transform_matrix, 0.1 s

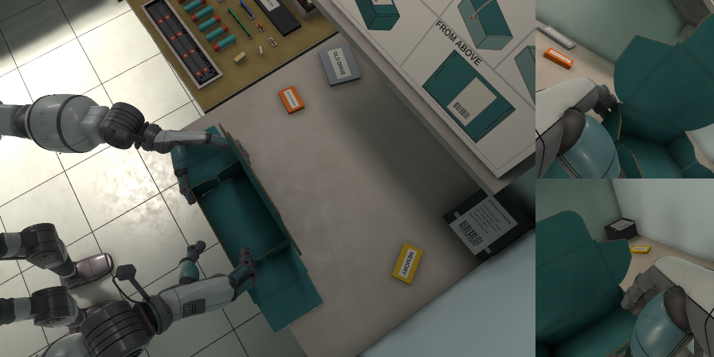R 662 -222 111, 33 65 -69, 85 -52 -8, 70, tips 22 13 153, 30 102 154, 6 104 155. L 692 -47 43, 21 -91 -36, -98 -22 -1, 119, tips 22 10 151, 30 -138 145, 7 -139 149. Base. Camera 753 -397 934, 6 33 -94, 94 -34 -6
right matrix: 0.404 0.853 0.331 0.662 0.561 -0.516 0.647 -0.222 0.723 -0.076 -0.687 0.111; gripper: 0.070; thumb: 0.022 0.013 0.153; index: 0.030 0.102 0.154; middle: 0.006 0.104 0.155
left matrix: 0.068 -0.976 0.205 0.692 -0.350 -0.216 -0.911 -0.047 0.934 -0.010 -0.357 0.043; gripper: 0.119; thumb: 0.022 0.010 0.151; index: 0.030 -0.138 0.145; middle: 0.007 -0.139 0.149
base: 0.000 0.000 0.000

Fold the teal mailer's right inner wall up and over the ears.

right matrix: 0.464 0.701 0.541 0.664 0.426 -0.712 0.558 -0.275 0.777 -0.029 -0.629 0.099; gripper: 0.051; thumb: 0.022 0.023 0.153; index: 0.030 0.091 0.154; middle: 0.006 0.093 0.155
left matrix: 0.072 -0.973 0.220 0.689 -0.349 -0.231 -0.908 -0.039 0.934 -0.011 -0.357 0.040; gripper: 0.113; thumb: 0.021 -0.020 0.153; index: 0.029 -0.127 0.149; middle: 0.006 -0.123 0.152
